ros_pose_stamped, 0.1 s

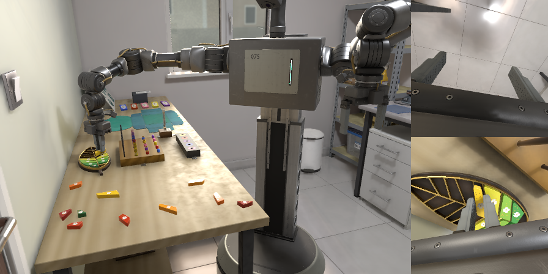R 422 -656 50, 0 0 -100, 3 100 0, 15. L 384 330 237, 0 0 -100, -66 75 0, 110. Base. Camera 1340 286 515, -85 -41 -33, -42 91 -3
right_pose: {position: {x: 0.4217, y: -0.6556, z: 0.0496}, orientation: {x: 0.016, y: 1.000, z: -0.001, w: 0.000}}
right_gripper: {position: 0.0149}
left_pose: {position: {x: 0.3838, y: 0.3300, z: 0.2374}, orientation: {x: -0.351, y: 0.936, z: -0.001, w: 0.000}}
left_gripper: {position: 0.1100}
base: {forward: 0.0000, left: 0.0000, turn_left: 0.000}

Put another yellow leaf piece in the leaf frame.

right_pose: {position: {x: 0.4220, y: -0.6546, z: 0.0464}, orientation: {x: 0.018, y: 1.000, z: -0.001, w: 0.000}}
right_gripper: {position: 0.0000}
left_pose: {position: {x: 0.3839, y: 0.3301, z: 0.2373}, orientation: {x: -0.351, y: 0.936, z: -0.001, w: 0.000}}
